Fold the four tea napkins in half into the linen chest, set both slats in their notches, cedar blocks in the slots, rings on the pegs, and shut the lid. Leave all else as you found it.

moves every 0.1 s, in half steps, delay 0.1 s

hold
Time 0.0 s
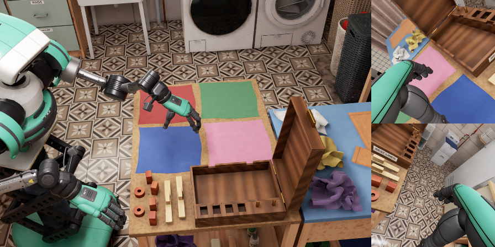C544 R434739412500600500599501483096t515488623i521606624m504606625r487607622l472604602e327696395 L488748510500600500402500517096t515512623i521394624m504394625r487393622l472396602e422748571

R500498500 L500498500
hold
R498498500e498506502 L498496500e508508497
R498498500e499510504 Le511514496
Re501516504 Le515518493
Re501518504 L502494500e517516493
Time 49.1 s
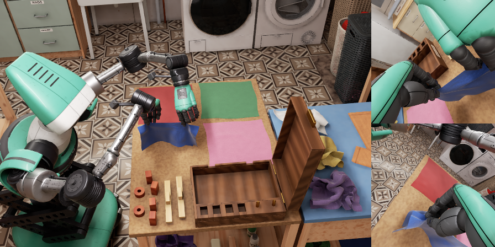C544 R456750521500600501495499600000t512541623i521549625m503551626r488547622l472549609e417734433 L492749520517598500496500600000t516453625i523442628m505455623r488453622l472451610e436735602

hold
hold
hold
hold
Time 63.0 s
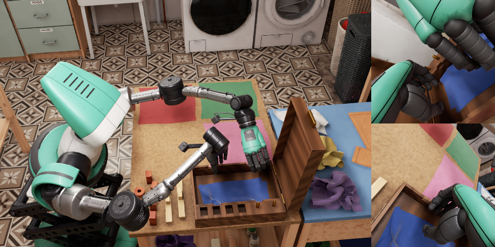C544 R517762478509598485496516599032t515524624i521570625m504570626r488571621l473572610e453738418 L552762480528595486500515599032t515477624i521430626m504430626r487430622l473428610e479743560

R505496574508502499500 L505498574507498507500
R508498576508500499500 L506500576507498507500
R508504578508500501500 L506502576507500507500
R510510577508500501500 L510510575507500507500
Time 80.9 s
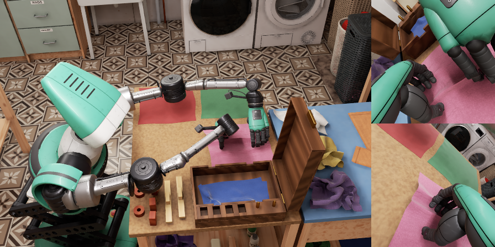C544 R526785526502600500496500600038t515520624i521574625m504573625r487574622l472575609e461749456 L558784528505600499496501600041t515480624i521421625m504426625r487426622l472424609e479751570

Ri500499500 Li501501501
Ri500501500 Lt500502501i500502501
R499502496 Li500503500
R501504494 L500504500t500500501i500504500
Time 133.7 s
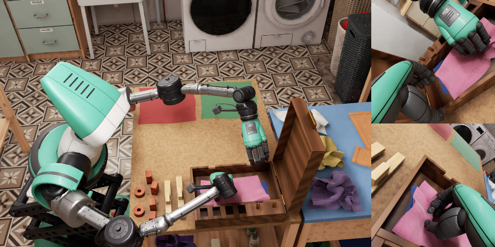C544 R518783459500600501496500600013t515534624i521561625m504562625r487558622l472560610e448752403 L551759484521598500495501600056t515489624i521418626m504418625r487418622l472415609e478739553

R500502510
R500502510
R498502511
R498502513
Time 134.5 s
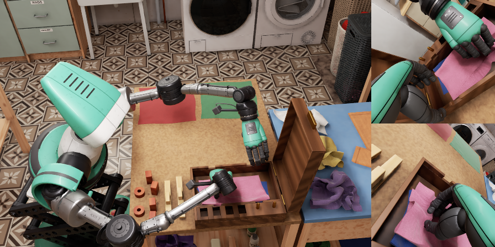C544 R518783463500600500496500600013t515533624i521561625m504562625r487557622l472559610e449752405 L551759484521598500495501600056t515489624i521418626m504418625r487418622l472415609e478739553

R497502509
R497502509
R499502506
R499502506
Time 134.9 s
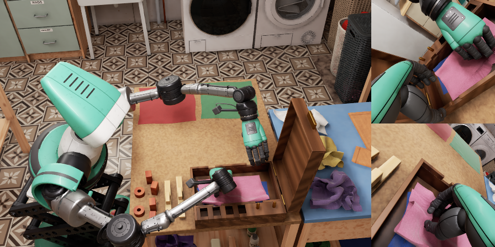C544 R518783464500600500496500600013t515533624i521560625m504562625r487557622l472559610e449752405 L551759484521598500495501600056t515489624i521418626m504418625r487418622l472415609e478739553

hold
hold
hold
R499502504t500499500i500503501m500501501r500501500l500501500
R499502506t500495500i500507501m500505501r500507500l500507500
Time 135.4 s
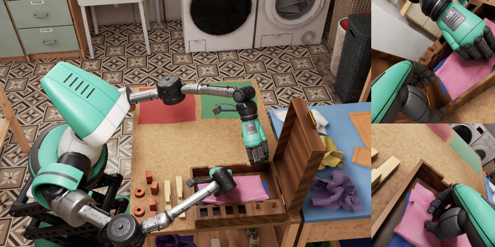C544 R518783465500600500496500600013t515533624i521560625m504562625r487557622l472560610e449752405 L551759484521598500495501600056t515489624i521418626m504418625r487418622l472415609e478739553

R499502508t500490500i500511501m500508500r500509500l500508500
R499502508t500489500i500511501m500509500r500513500l500512500
R499502508t500491500i500510501m500507500r500510500l500509500
R499504508t499494500i501509501r500506500
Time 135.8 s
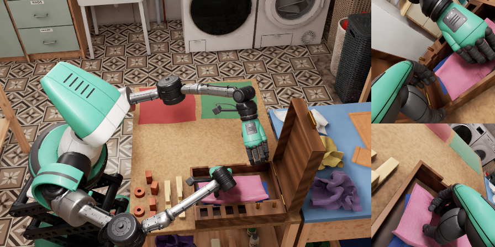C544 R518783466500600500496500600030t515523624i521567625m504571625r487569622l472571610e449752406 L551759484521598500495501600056t515489624i521418626m504418625r487418622l472415609e478739553

R499504508t500498500i501509501m500501500e498494500
R497504509
Rt500501500i501508501l500501500
R499504504
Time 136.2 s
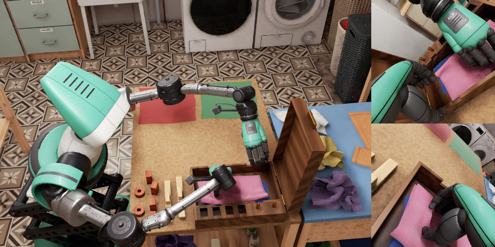C544 R518783467500600501496499600037t515521624i521572625m504572625r487573622l472574610e450751406 L551759484521598500495501600056t515489624i521418626m504418625r487418622l472415609e478739553

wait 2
Ri500505501
hold
R500496502t500494500i500511500m500506500r500506500l500506500
R500484502t500490500i500516499m500510500r500510500l500510500
R500470502i500515499
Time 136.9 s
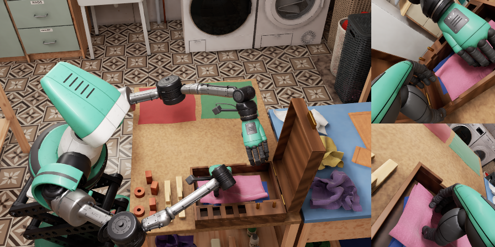C544 R518783468500600501496499600045t515518624i521580626m504576625r487576622l472579610e450750406 L551759484521598500495501600056t515489624i521418626m504418625r487418622l472415609e478739553

R498460502i500502500
R493456507i500495500
R487456517i500493500
R484456521i500496500
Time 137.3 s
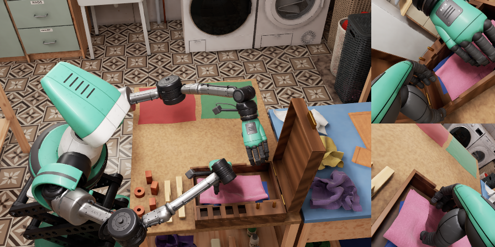C544 R517776468500600500496500600057t515512624i521586625m504582625r487583622l472585610e450748408 L551759484521598500495501600056t515489624i521418626m504418625r487418622l472415609e478739553

R482456524
R482458524e499472508
R484462523e499476508
R486464521
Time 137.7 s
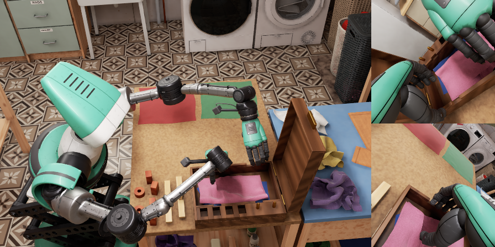C544 R514766473500600500496500600056t515511624i521582625m504582625r487583622l472585610e450742409 L551759484521598500495501600056t515489624i521418626m504418625r487418622l472415609e478739553

R489470516
R492478512
hold
hold
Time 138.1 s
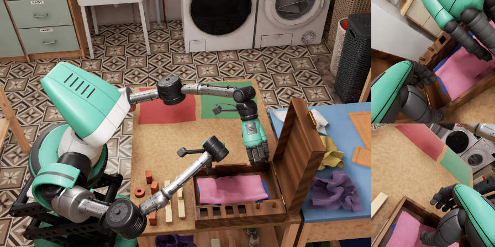C544 R512760476500600500496500600056t515511624i521582625m504582625r487583622l472585610e450740411 L551759484521598500495501600056t515489624i521418626m504418625r487418622l472415609e478739553

hold
B500501501
B498506501
B496515500
B493526500
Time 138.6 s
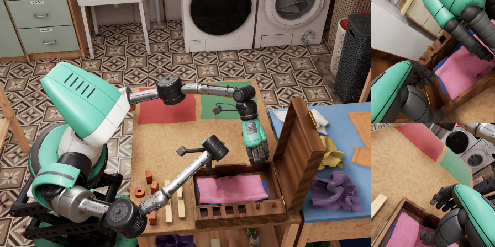C544 R512760477500600501495499600056t515511624i521582625m504582625r487583622l472585610e450740412 L551759485521598500495501600056t515489624i521418626m504418625r487418622l472415609e478739554

B490536501
R499498506 B487545501
B485551500
B484556500
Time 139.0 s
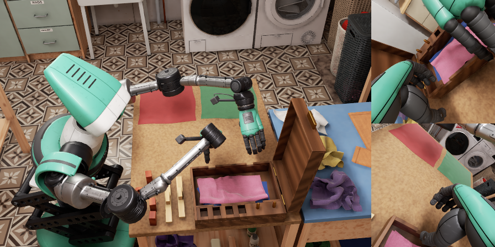C544 R510760495500600501495499600056t515511624i521582625m504582625r487583622l472585610e448740432 L549759503521598500495501600056t515489624i521418626m504418625r487418622l472415609e476739575

B483559501
B483560501
B484558501
B485553500
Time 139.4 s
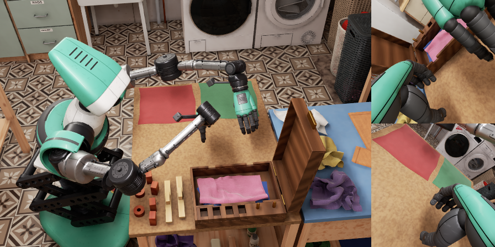C544 R507760522500600500495500600056t515511624i521582625m504582625r487583622l472585610e446740458 L546759530521598500495501600056t515489624i521418626m504418625r487418622l472415609e473739601

B486547500
B489539500
B492530501
B495519501
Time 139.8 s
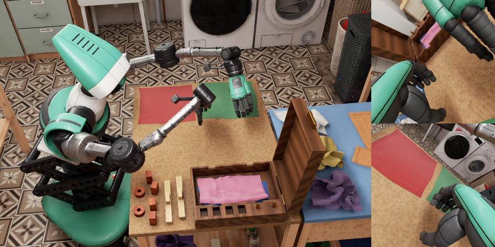C544 R505760541500600500495500600056t515511624i521582625m504582625r487583622l472585610e444740476 L544759549521598500495501600056t515489624i521418626m504418625r487418622l472415609e471739619

B497509500
hold
hold
hold
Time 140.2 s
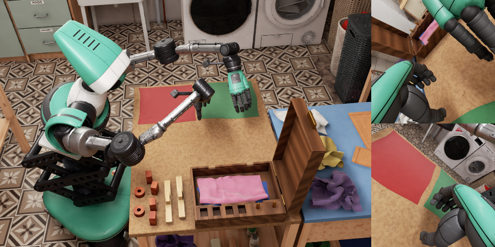C544 R504760544500600500495500600056t515511624i521582625m504582625r487583622l472585610e443740478 L544759552521598500495501600056t515489624i521418626m504418625r487418622l472415609e471739621

hold
R488500512 L488500510
R475502521 L475502519500500502500
R465502531 L466502526
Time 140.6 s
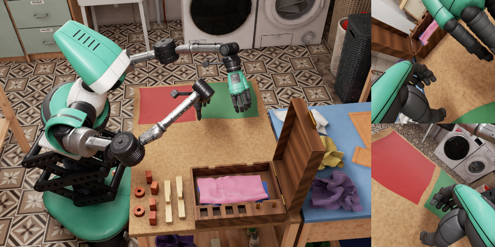C544 R503760546500600500495500600056t515511624i521582625m504582625r487583622l472585610e443741477 L542759554521598500495501600056t515489624i521418626m504418625r487418622l472415609e471740626

R462502535 L461504532499500504500
R459502540 L455504535499502506500
R455504543e495492495 L454506537499502506500
R451504545 L450506540499500506500
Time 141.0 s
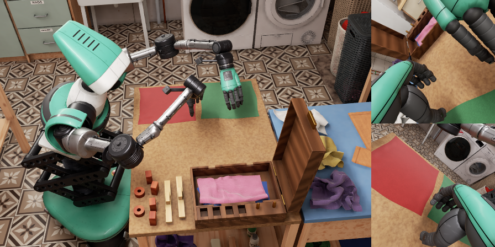C544 R495761554500600500495500600056t515511624i521582625m504582625r487583622l472585610e442740476 L533760560518598500495501600056t515489624i521418626m504418625r487418622l472415609e470742640

R447504546 L447506542499500506500e480504567
R446504549 L445504543499500506500e479506563
R444504551 L445504545499502506500e475508562
R445506553 L445508545501502506500
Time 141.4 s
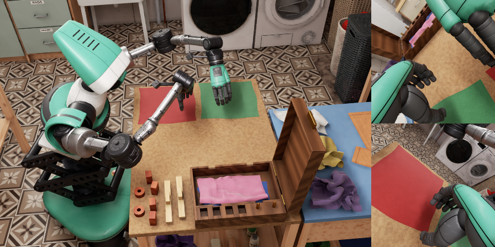C544 R484762564500600500495500600056t515511624i521582625m504582625r487583622l472585610e442739476 L522762569515599499495501600056t515489624i521418626m504418625r487418622l472415609e465744654

R445504553500502500500 L443504545499500506500
R443506553 L441508545499500508500
R444506551 L443508545
R447512544e502488510 L446514538501502506500
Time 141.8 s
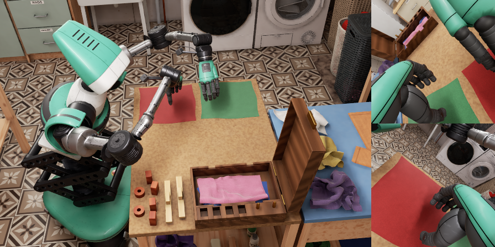C544 R472763575500600500496500600056t515511624i521582625m504582625r487583622l472585610e442737478 L510763579511599499495501600056t515489624i521418626m504418625r487418622l472415609e458747666

R446520538e499490508 L447522530501502508500e465512545
R447526530e501496504 L447528524
R450528525e501498504 L451526519499500506500
R455532520e500498502 L454530516
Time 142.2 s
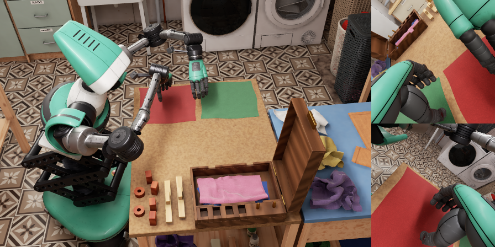C544 R461768583500600500496500600056t515511624i521582625m504582625r487583622l472585610e443735480 L499768585508600499496501600056t515489624i521418626m504418625r487418622l472415609e451750674

R459528520 L460524515499500504500
R464524517 L464524513501500504500
R470516514 L469516510501500504500
R481510508 L481510506
